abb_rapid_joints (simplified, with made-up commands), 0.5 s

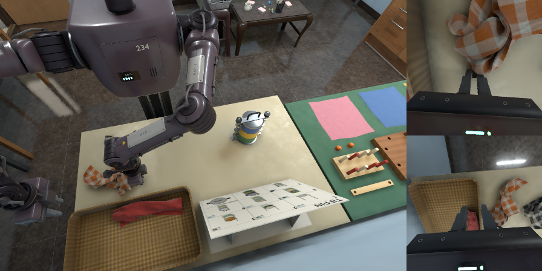R joints 121 63 -125 107 -79 11 -139, 451 -334 212, 0 0 -100, -100 0 0, 28. L joints 82 -13 -117 80 -64 -4 94, 346 -119 13, 0 0 -100, -100 0 0, 12. Torso joints 754. Base. Camera 668 77 844, -49 13 -86, 24 97 1
T_ROB_R: MoveAbsJ [121.3,62.5,-125.1,107.1,-79.2,11.1,-138.7], v10, fine, tool0;
T_ROB_R: g_MoveTo 28.3;
T_ROB_L: MoveAbsJ [81.8,-13.2,-116.9,79.9,-63.9,-3.9,94.2], v10, fine, tool0;
T_ROB_L: g_MoveTo 11.7;
Set_torso [753.7];
Set_base [0.0,0.0,0.0];

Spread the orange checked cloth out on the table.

T_ROB_L: MoveAbsJ [81.6,-13.1,-117.0,80.0,-63.9,-4.0,94.2], v10, fine, tool0;
T_ROB_L: g_MoveTo 6.8;
Set_base [-0.2,0.1,0.0];
